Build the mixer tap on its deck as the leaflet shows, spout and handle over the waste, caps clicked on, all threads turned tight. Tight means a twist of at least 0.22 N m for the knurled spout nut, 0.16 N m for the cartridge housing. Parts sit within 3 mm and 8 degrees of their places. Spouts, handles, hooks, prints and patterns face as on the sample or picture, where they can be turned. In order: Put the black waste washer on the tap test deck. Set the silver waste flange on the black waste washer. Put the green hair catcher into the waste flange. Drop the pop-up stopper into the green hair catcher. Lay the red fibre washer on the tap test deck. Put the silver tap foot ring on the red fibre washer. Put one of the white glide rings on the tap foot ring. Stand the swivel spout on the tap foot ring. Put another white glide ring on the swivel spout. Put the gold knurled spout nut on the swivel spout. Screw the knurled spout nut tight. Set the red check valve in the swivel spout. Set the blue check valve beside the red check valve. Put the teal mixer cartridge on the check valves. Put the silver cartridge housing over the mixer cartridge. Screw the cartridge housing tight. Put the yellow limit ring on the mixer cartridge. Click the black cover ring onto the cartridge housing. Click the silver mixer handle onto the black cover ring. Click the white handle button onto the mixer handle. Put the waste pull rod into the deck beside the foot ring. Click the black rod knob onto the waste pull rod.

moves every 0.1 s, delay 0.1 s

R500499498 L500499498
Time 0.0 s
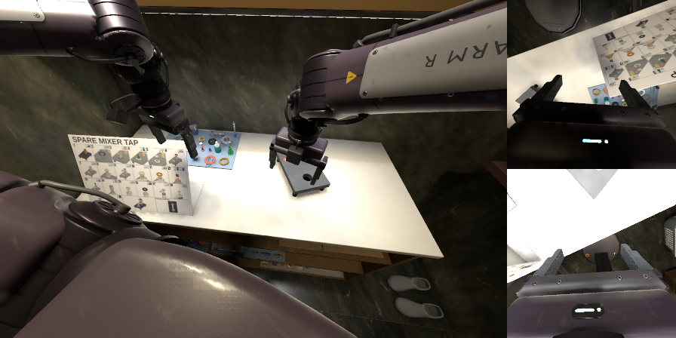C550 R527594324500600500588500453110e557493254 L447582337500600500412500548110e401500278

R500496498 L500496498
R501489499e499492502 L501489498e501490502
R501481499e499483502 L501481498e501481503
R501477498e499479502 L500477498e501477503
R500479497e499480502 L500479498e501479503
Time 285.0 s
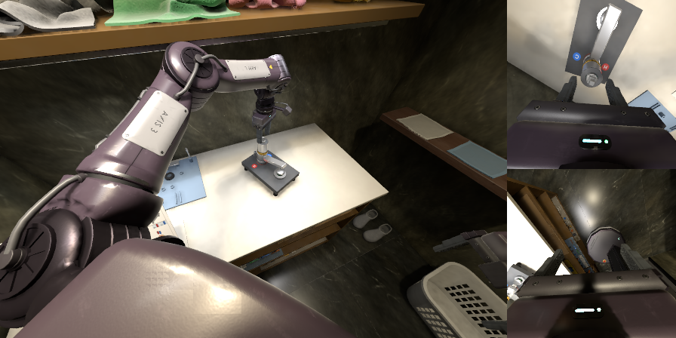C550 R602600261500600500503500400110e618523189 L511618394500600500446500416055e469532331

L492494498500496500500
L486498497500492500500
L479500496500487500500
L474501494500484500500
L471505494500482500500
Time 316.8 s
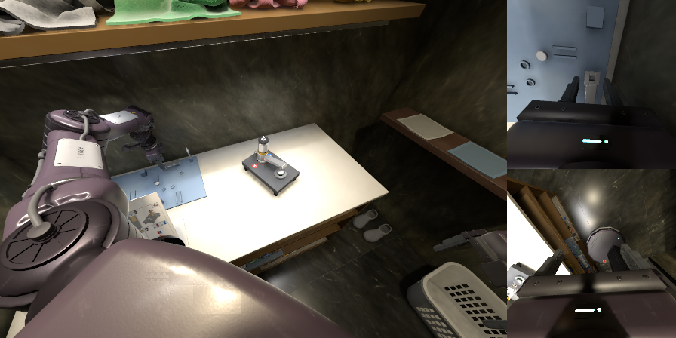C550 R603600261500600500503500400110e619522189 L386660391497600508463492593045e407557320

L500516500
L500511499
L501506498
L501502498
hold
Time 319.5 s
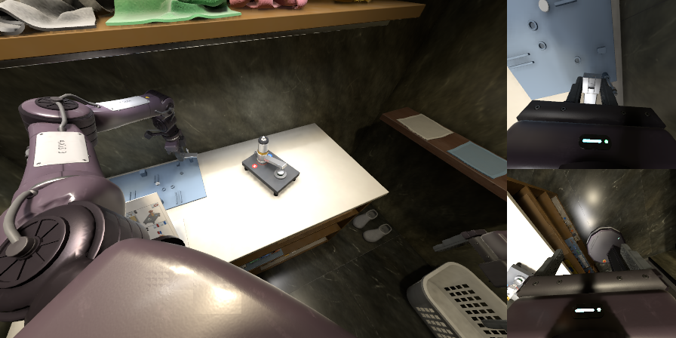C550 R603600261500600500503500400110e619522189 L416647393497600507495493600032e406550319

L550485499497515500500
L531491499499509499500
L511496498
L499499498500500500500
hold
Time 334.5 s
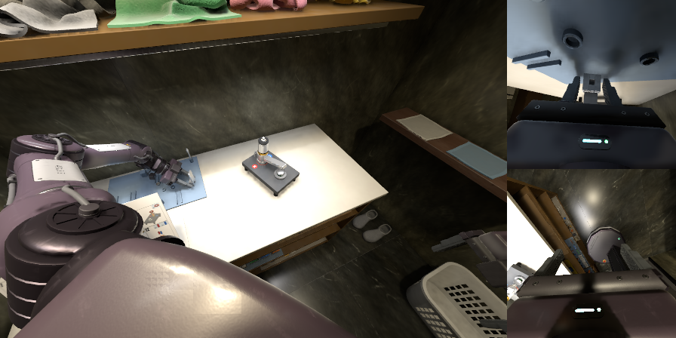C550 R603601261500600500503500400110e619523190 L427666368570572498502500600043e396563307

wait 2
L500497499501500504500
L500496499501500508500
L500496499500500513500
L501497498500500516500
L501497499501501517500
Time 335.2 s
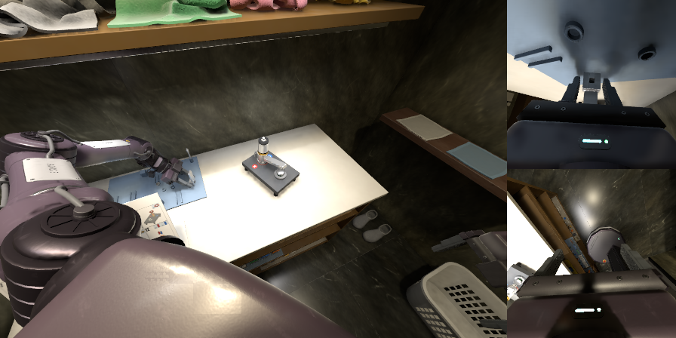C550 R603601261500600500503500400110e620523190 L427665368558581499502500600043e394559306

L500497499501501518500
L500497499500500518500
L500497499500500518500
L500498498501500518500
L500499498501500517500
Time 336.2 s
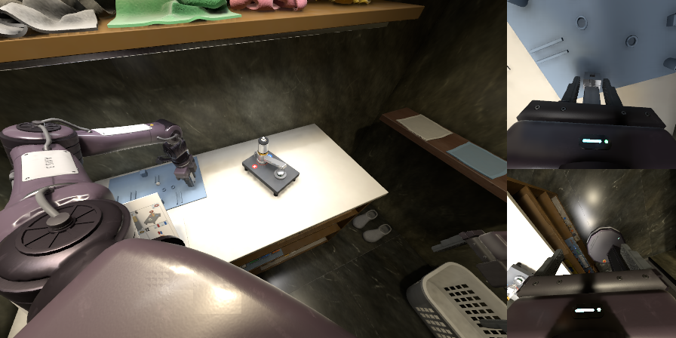C550 R603601261500600500503500400110e619523190 L427664368499600500503500600043e398558311

L500500498500500517500
L500499499501500517500
L500499499501500518500
L500500499500500518500
L500500499500500518500e534506521
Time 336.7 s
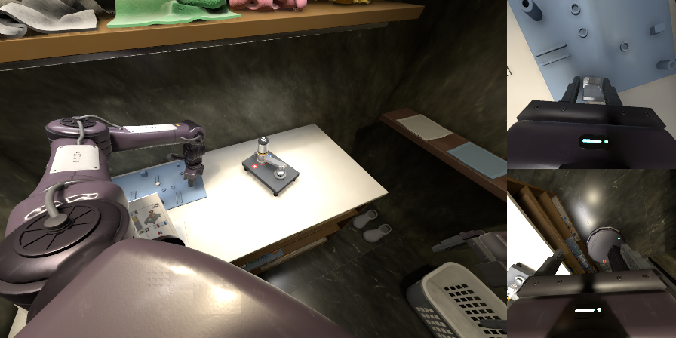C550 R602601261500600500503500400110e619523190 L427664368466594501503500600043e408561320

L500501498501500518500e538503521
L501501498501500517500e543501521
L500501498500500517500e551499521
L499500499500500517500e556500518
L499500500501500514500e549504512
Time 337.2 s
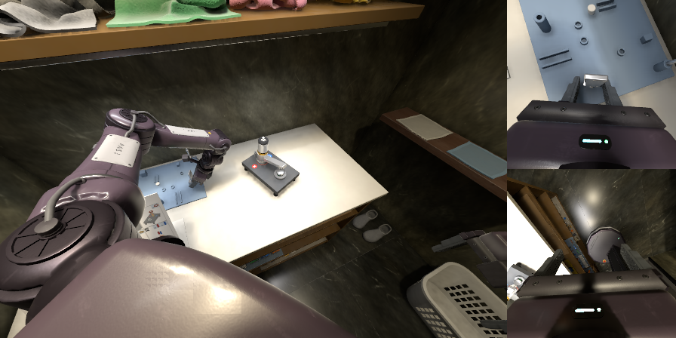C550 R602600261500600500503500400110e619522189 L427665368435576502503500600043e435562333

L500501499501500510500
L499501499500500505500e520506502
L498501498500500502500
L499500499
L500500498500500500460
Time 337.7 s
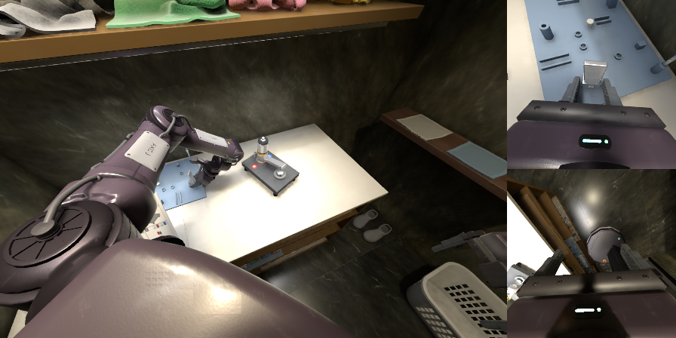C550 R602601261500600500503500400110e619523189 L426666368425567502503500600043e444564334

L500499499500500500460
L500499499500500500460
hold
L499499499500500499468
hold
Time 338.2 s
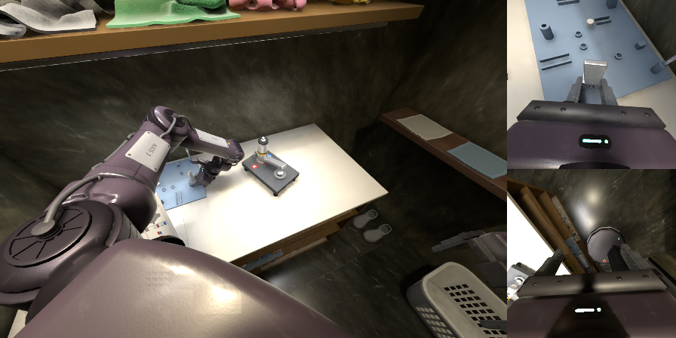C550 R602601261500600500503500400110e619523189 L426666368425567502503500600032e444564334

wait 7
L499500499
hold
hold
hold
L499497499500500497500
L499495499500499492500
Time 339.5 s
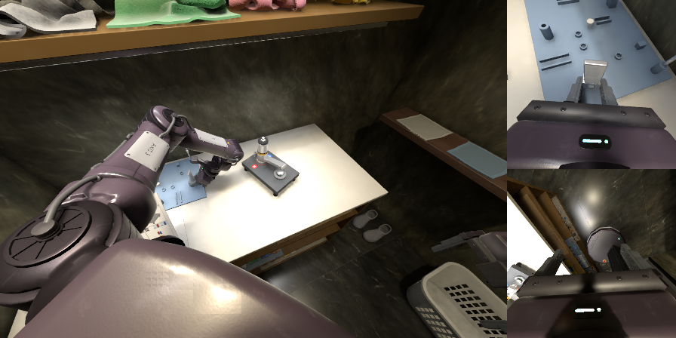C550 R602601261500600500503500400110e619523189 L426666368426567502503500600032e442563334

L499494499500499487500
L499494499500499484500
L500494499500498483500
L500496499500498483500
L501497499500498483500
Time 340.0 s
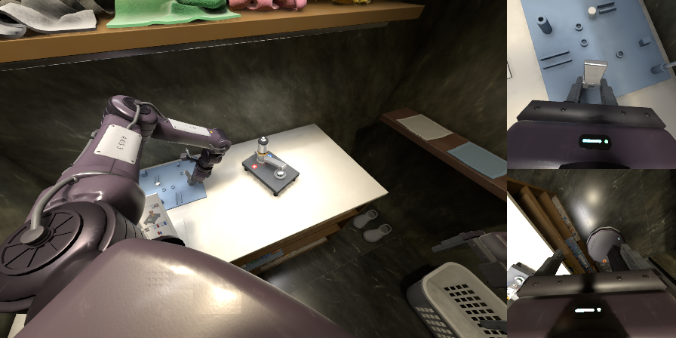C550 R602601261500600500503500400110e619523189 L426663368446584501500500600032e423555329

L501497499500498483500
L501497499500498483500
L501497499500498483500
L501498499501499483500
L501498500501499483500
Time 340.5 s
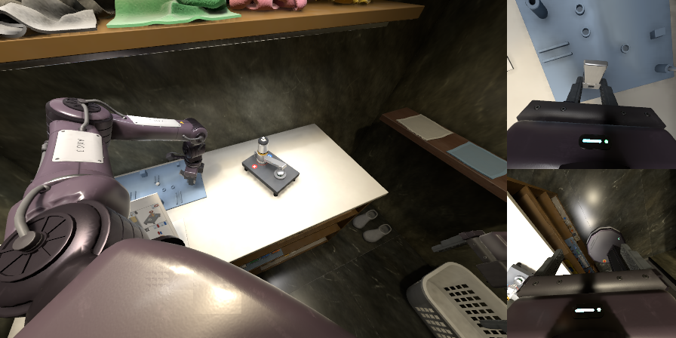C550 R602601261500600500503500400110e619523189 L427662368473596499497500600032e409552321

L500498499501498483500
L501498499501498483500
L501499499501498482500
L501499499501498483500
L501499499501498483500
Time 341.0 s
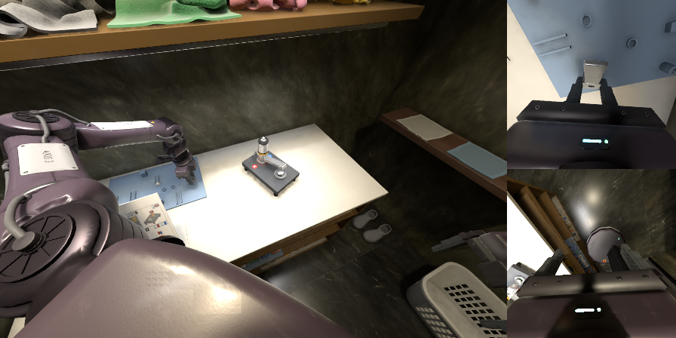C550 R603601261500600500503500400110e619523190 L427662369509600501494500600032e396553309

L501500499501498483500
L501500499502498483500
L501500499502498483500
L501501499502498483500
L500501499502498483500
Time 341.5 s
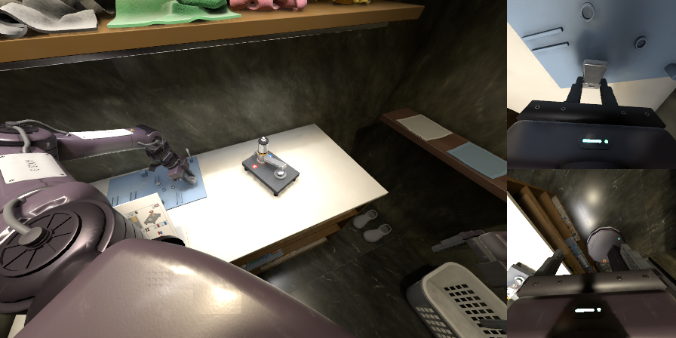C550 R603601261500600500503500400110e619523190 L428663369540592504490500600032e391554303

L500502499502498483500
L500503499502498484500
L501504499502499487500
L501503498502499490500
L501501498
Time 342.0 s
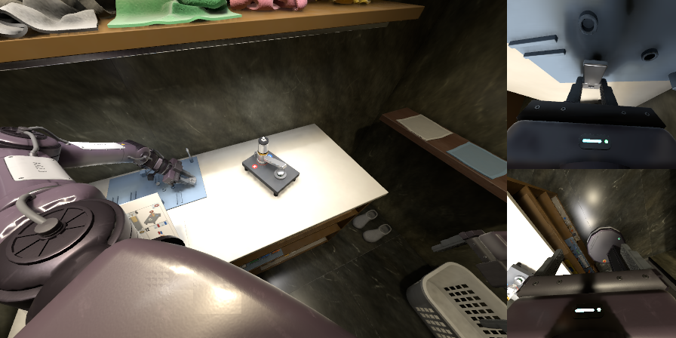C550 R603601261500600500503500400110e620523190 L428665369564576508487500599032e392557304

hold
hold
hold
hold
L500500499
L500502499
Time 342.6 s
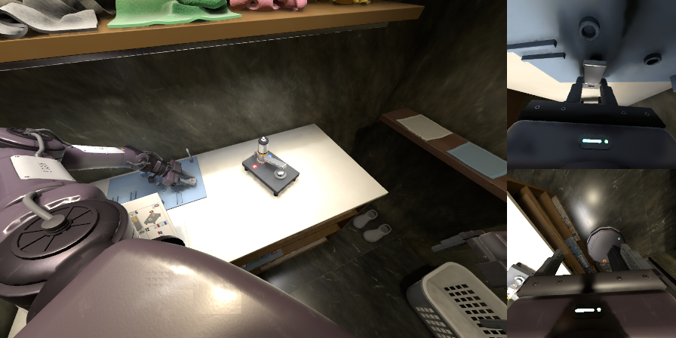C550 R603601261500600500503500400110e619523190 L428666369566575509487500599032e392557304

L500502499
L500501499500500500513
hold
hold
hold
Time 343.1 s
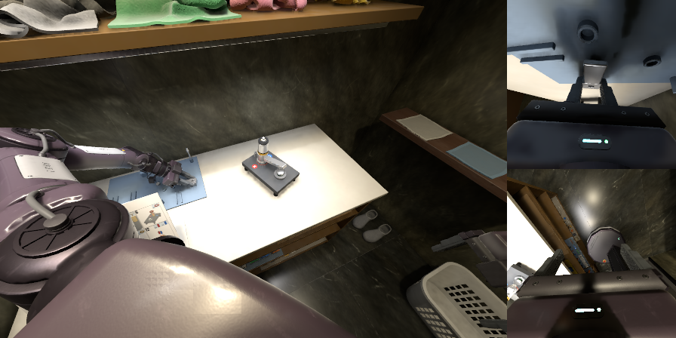C550 R603601261500600500503500400110e619523190 L428667369566575509487499599032e392557305

hold
L501499498
hold
hold
hold
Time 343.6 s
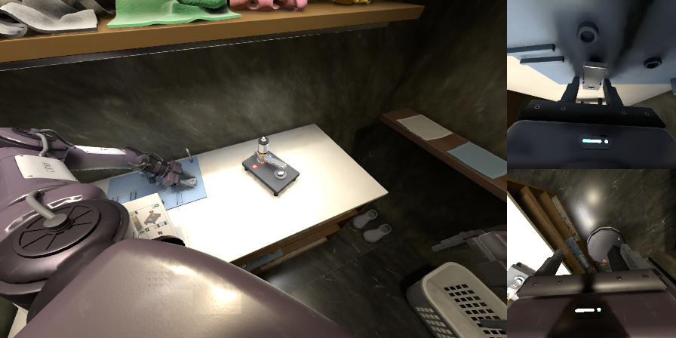C550 R603601261500600500503500400110e619523190 L428667369566575509487500599045e392557304

hold
L500498500500500503500
L500497500499500507500
L501495499499500511500
L500493498498500514500
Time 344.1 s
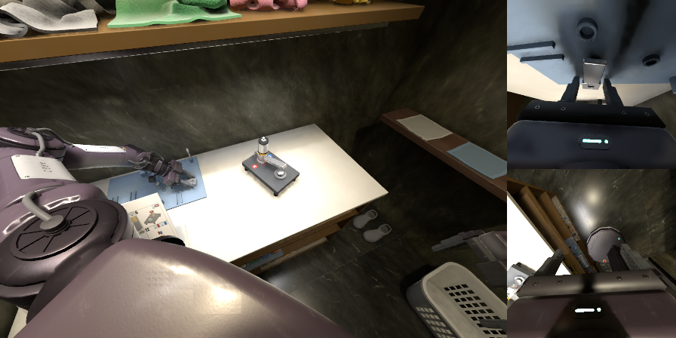C550 R603601261500600500503500400110e620523190 L428666369560579508486500599045e392556303

L500492498498501516500
L500492498498501516500
L499492499498500516500
L498493499497500516500
L500493499497500516500
